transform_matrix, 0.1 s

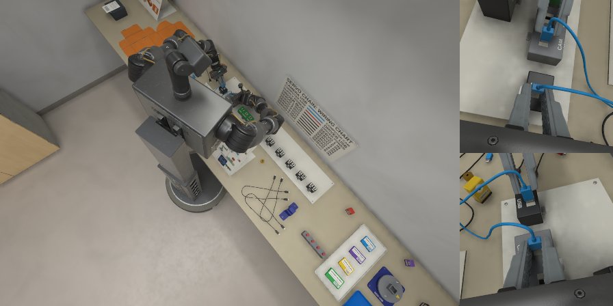R 526 53 847, 20 71 -67, 96 -26 0, 15. L 553 155 853, -15 -57 -81, -96 26 -1, 15. Base. Camera -284 -398 2284, 30 14 -94, 58 -81 6
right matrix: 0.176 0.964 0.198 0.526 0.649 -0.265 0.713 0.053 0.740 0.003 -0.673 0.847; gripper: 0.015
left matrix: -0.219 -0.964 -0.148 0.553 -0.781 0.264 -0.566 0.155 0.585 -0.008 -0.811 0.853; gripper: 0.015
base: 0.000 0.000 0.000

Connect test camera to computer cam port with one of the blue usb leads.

right matrix: 0.178 0.965 0.195 0.526 0.650 -0.264 0.712 0.054 0.738 -0.001 -0.674 0.841; gripper: 0.000
left matrix: -0.212 -0.964 -0.157 0.553 -0.784 0.264 -0.561 0.155 0.583 0.004 -0.813 0.847; gripper: 0.000
